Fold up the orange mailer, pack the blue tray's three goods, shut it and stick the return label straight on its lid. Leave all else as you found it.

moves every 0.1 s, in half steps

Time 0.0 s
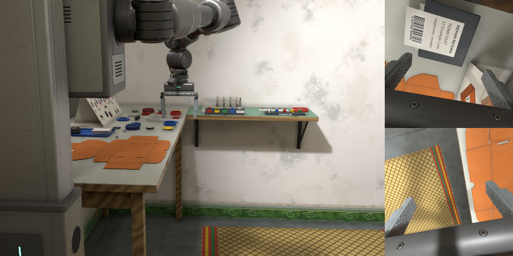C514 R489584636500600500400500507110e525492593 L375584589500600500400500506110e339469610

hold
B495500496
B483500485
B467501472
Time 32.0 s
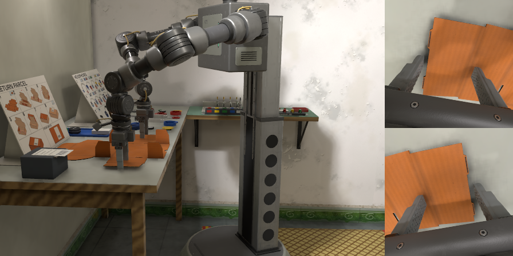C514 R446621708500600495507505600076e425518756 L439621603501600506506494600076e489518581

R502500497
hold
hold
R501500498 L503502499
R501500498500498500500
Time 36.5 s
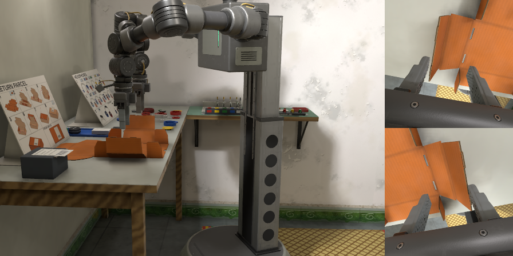C514 R444590694501600500507500600060e425494742 L439590617501600500506500600060e486495583

hold
L506502499
R504502498
L504502498
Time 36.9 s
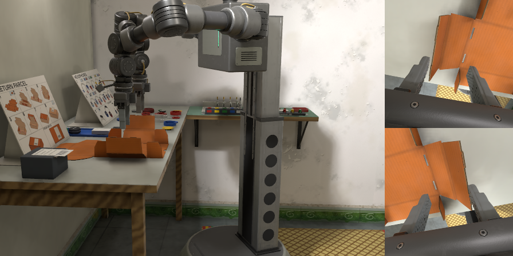C514 R444590694501600500507500600060e425494742 L440590617501600500506500600060e486495583

hold
hold
hold
R509502458501498503500 L496514481499500502484
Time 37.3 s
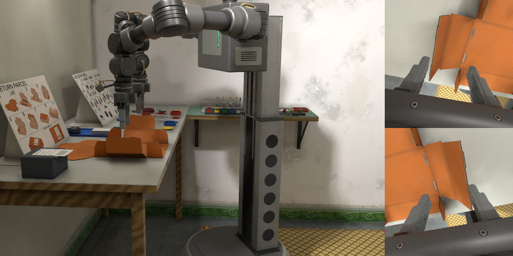C514 R444590693501600500507500600060e425494742 L440590617501600500506500600060e486495583

R511502416502498508532 L488528463501498503476
R514504389502498511500e535502401 L488548461
R513512391502500511500e537504409 L489562473502500501476
R512538410502500511500 L496566495500500500500
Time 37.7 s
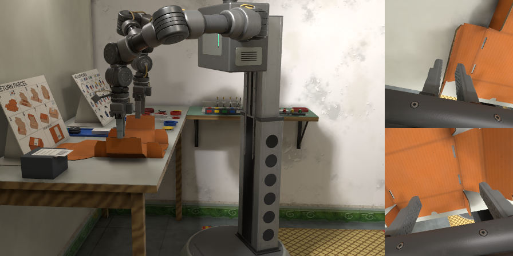C514 R446591672494600501506499600092e432495723 L437600611500600500505500600020e486501583

R510568435501500510500 L499558512499500502478
R507592464501498510500 L502550516
R504604479501498510500 L502544511
R504608486502500511500 L503528507
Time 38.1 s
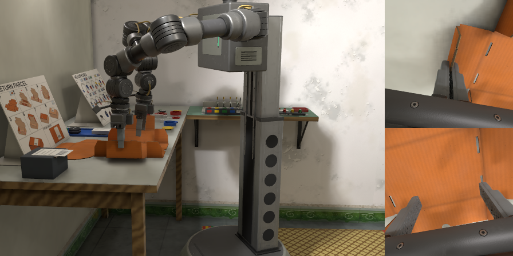C514 R447610665487599503505498600092e440507710 L436609613500600500505500600002e484508586

R505602489501500510500
R506576494500498507500e513566502 L504502498500500500500
R503548499e502550516
R503530499499500502500e497530515
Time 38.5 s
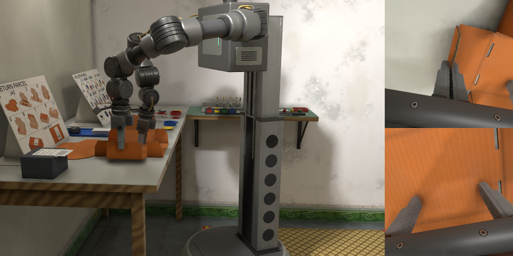C514 R448622664483599502505499600091e444520708 L436609614500600500505500600002e484509586

R502532501 L503500499
R502532501 L504492512506500499500
L504480527510500499500
L507474548513500499500
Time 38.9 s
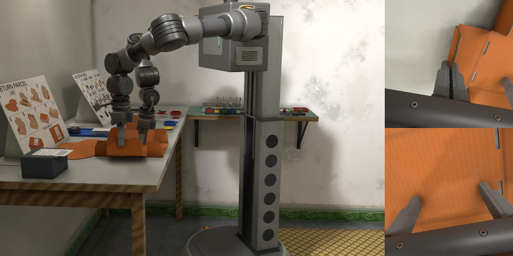C514 R448622664483599501505500600091e444521709 L437605615500600499505501600003e484507586

L508476568
L509486580
L508498582511502498500
L506510567
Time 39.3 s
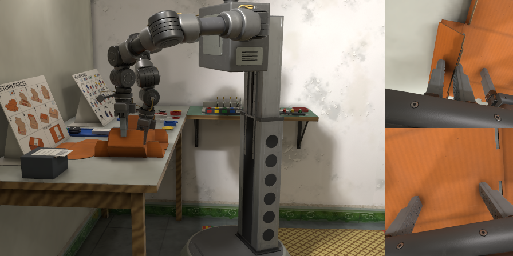C514 R448622664483599501505500600091e444521709 L437601626500600500505500600015e481504590

L506516545511500498516
L503516517
L503512492511500498540
L498490453508500498534
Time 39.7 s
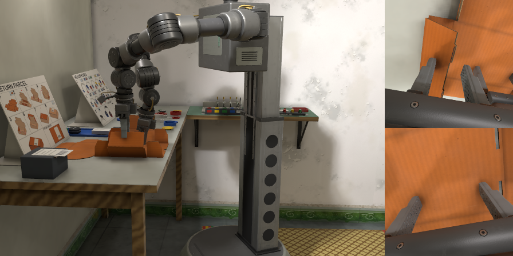C514 R448622664483599501505500600091e444521708 L438602631500600503505497600041e480506591

L498466427504500501500
L506446430497500501500
L516440448493500500500
L510458471493500500500
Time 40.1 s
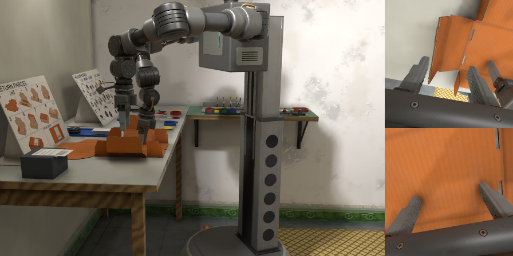C514 R448622664483599501505500600091e444521709 L440590618499600501505499600060e485498583

hold
L499504494
hold
hold
hold
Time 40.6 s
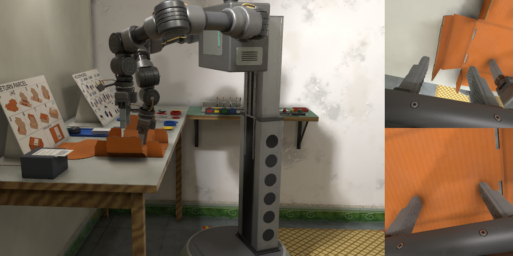C514 R448622664483599501505500600091e444521709 L440589618500600500505500600060e486497582

hold
L494506494
L494508491
L496508492
hold
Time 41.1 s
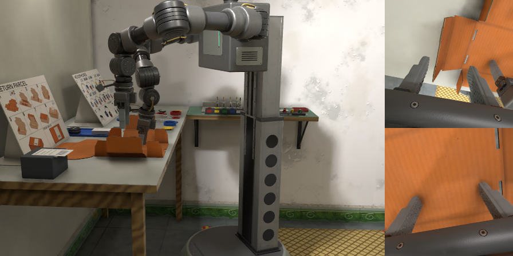C514 R448622664483599501505500600091e444521709 L439590617500600500505500600060e486497583

hold
L479520481498500484484
L460536471498500470474e431518603
L453548476500498468500e422524631
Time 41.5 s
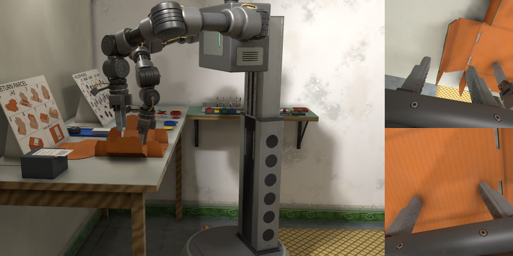C514 R448622664482598501505500600091e443521709 L436593615510600499505500600049e480498590

L461550486499498473500e430536644
L471550493499500480487e442552644
L484562502499502487500e463568624
L494566508501500496478e482566584
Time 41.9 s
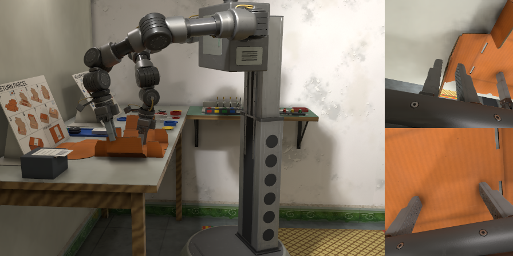C514 R448622664483599501505500600091e444521708 L429602614525597499505500600022e470507614

L503556509500500500500e493550550
L504536508e497536537
L504520505e495520528
L504512508e495508518
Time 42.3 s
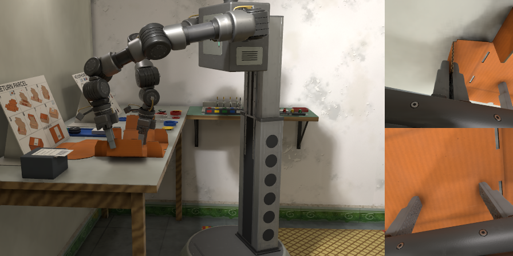C514 R448622664483599501505500600091e444521709 L429609615525597497505501600003e469514619

L504496519
L505482532
L505476547
L505480557
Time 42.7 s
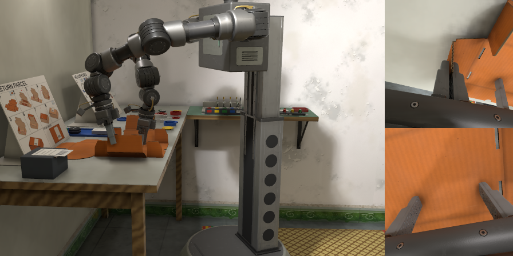C514 R448622664483598501505500600091e444521709 L429604617525597494505505600003e469509618

R502532501 L506490567
L506500574
L505514571
L505526564
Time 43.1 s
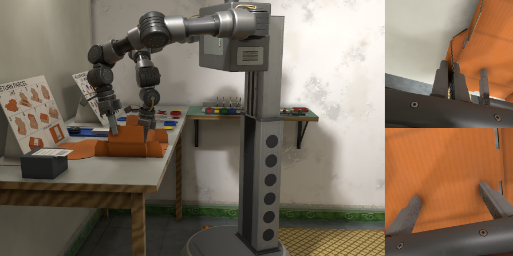C514 R448622664482598501505500600091e444521709 L430598627524597493504506600005e468504620

L505536549
L504540529
L503540507
R502532501
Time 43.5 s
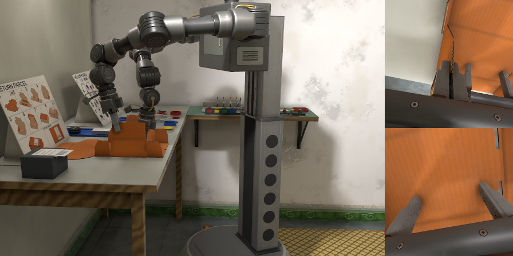C514 R448622664482598501505500600091e444521708 L430598636524597498505501600003e468504621

hold
L502534482
hold
hold
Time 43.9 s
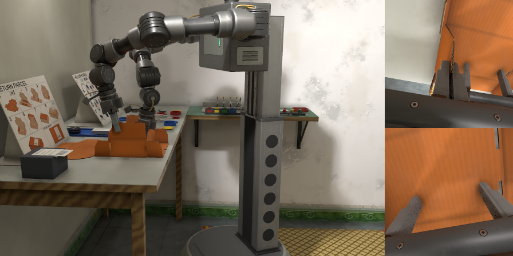C514 R448622664482598501505500600091e444521708 L430598637525597501505498600003e468505620

L502522482496500499528
L503510478494500501540
L513500451497500512540
L526488426501500524540e542478372
